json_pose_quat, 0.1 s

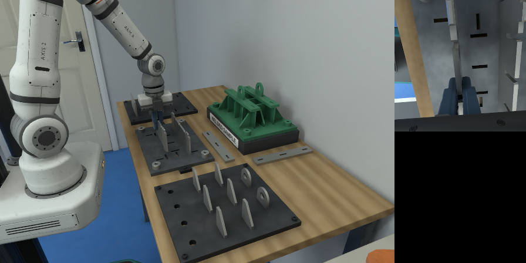R 375 182 77, 0 0 -100, 99 14 0, 6. Base. Camera 337 -709 527, 17 86 -48, 98 -22 -3
{"arm": {"position": [0.375, 0.182, 0.077], "rotation": [0.001, -0.657, -0.754, -0.002], "gripper": 0.006}, "base": [0.000, 0.000, 0.000]}

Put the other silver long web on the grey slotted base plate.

{"arm": {"position": [0.373, 0.180, 0.063], "rotation": [0.000, -0.657, -0.754, -0.001], "gripper": 0.000}}
